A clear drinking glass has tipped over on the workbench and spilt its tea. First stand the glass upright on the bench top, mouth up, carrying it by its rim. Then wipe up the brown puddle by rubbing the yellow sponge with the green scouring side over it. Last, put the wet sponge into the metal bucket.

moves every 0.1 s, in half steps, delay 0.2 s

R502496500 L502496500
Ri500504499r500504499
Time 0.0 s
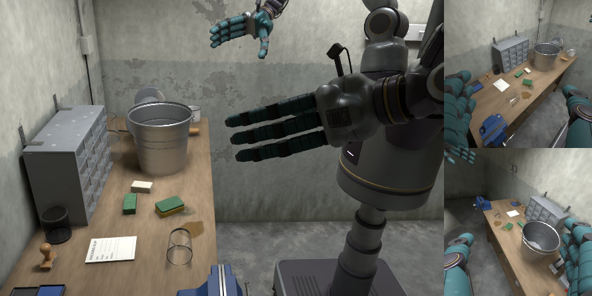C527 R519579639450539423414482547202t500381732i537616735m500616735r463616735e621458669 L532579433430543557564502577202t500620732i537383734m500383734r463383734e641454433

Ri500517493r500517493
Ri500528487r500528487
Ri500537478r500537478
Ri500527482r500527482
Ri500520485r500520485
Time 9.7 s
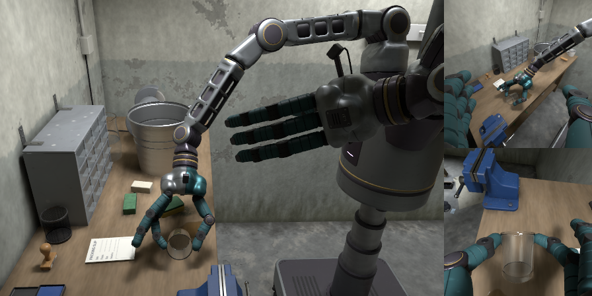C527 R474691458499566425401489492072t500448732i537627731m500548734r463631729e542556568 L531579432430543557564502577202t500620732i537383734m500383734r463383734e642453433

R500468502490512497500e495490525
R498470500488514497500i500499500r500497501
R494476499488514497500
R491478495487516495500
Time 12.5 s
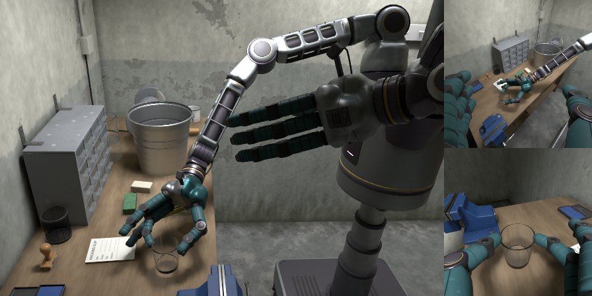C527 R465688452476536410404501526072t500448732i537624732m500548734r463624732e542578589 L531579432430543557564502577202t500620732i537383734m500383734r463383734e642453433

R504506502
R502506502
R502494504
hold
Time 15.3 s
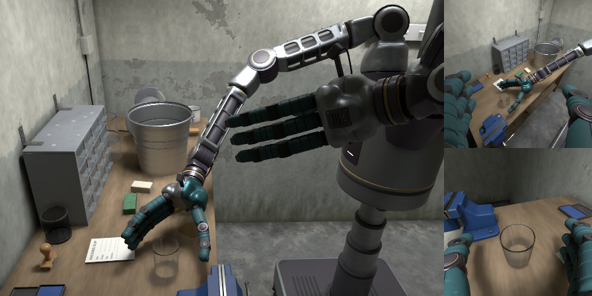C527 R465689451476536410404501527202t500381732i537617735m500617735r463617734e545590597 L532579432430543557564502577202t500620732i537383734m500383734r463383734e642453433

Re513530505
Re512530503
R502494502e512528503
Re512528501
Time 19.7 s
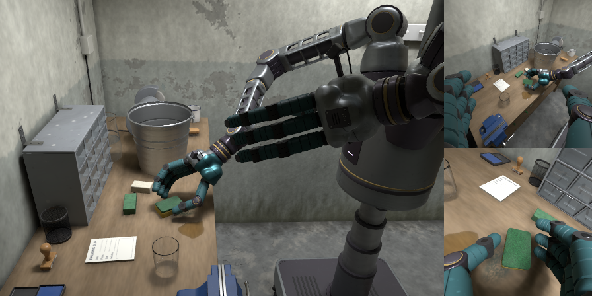C527 R458697519429558460438474574077t500446732i537551735m500551735r463551734e560601647 L531579432430543557564502577202t500620732i537383734m500383734r463383734e641453433

Re499506494
hold
hold
R502496502502500502500t500503500i500497500m500497500r500497500
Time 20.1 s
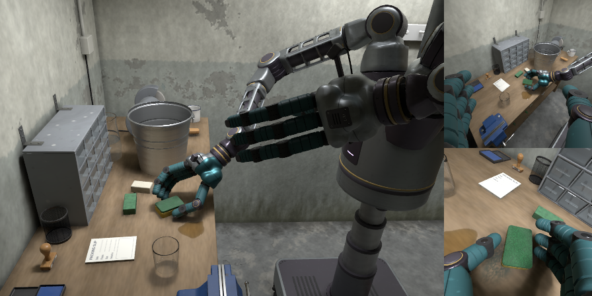C527 R458700519429558460438474574077t500446732i537551735m500551735r463551734e562604647 L532579432430543557564502577202t500620732i537383734m500383734r463383734e642453433

R502498502504498504500t500509500i500491500m500491500r500492500
R502498502506496503500t500512500i500488500m500488500r500488500
R502496502506494503500t500512500i500488500m500488500r500488500
R502496500507494505500t500512500i500488500m500488500r500488500
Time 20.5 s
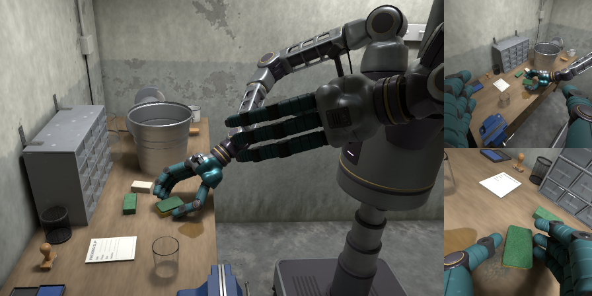C527 R459700519428557461438472573067t500451732i537546735m500546735r463546734e561604646 L531579432430543557564502577202t500620732i537383734m500383734r463383734e641453433

R502496500509494505500t500502500i500499500m500499500r500499500
R504498502509494505500t500507498i500497499m500497499r500497499
R504496502509494505500t500511497i500495499m500495499r500494499
Rt500513497r500492499
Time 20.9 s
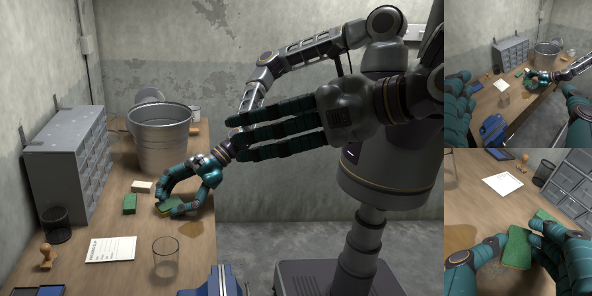C527 R458700519428557461436465568048t500460732i537536735m500536735r463538735e560602645 L531579432430543557564502577202t500620732i537383734m500383734r463383734e641453433

R502494500502498500500i500495499m500495499
R504482500t500508498i500496499m500496499r500493498
R506466495t500507498r500492498
R512458485t500505499
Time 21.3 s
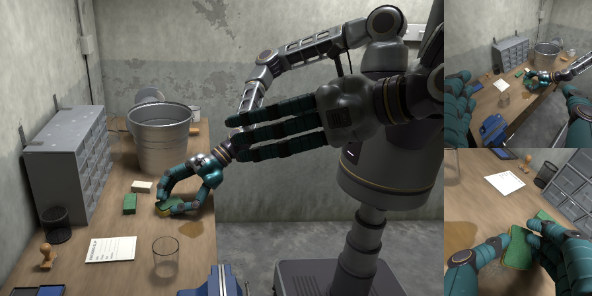C527 R459700518428557461434462565033t500469730i537531733m500531733r463535735e559600645 L531579432430543557564502577202t500620732i537383734m500383734r463383734e641453433

R523460469m500499500
R535470452500498500500t500502500i500499501
R543482437t500501500i500500501m500500501r500495500e488508461
R552498426502496500500t500500501r500496500e490522449
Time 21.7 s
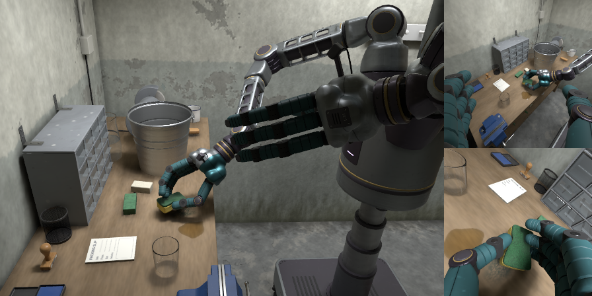C527 R462692514428557461434462565029t500471730i537528733m500528733r463533734e556595644 L532579432430543557564502577202t500620732i537383734m500383734r463383734e641453433

R558508421m500501501
R554514426500496500500t500500501
R547516436
R535514452
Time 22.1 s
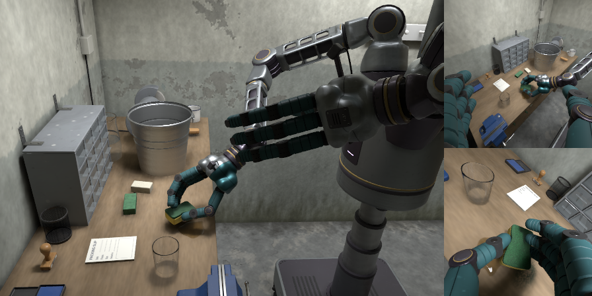C527 R473693498430558459432462563032t500468732i537529734m500529734r463534735e554598635 L531579432430543557564502577202t500620732i537383734m500383734r463383734e641453433

R528510463t500501499e503522470
R516502482500498500500e502514484
Ri500501500
hold
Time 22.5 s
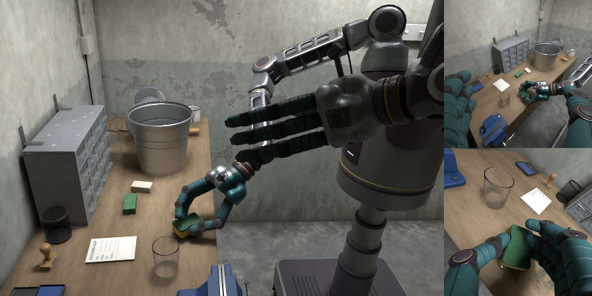C527 R480697488430558459432462563034t500467732i537529734m500529734r463534735e554603626 L531579432430543557564502577202t500620732i537383734m500383734r463383734e642453433

hold
hold
Rt500502500
hold
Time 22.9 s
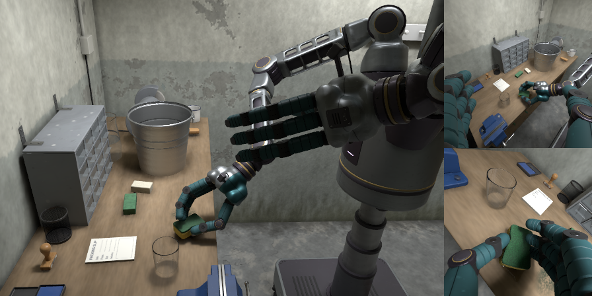C527 R480696488430558458431462562035t500466732i537529734m500529734r463533735e554604626 L532579432430543557564502577202t500620732i537383734m500383734r463383734e642453433

R500498504
hold
hold
hold
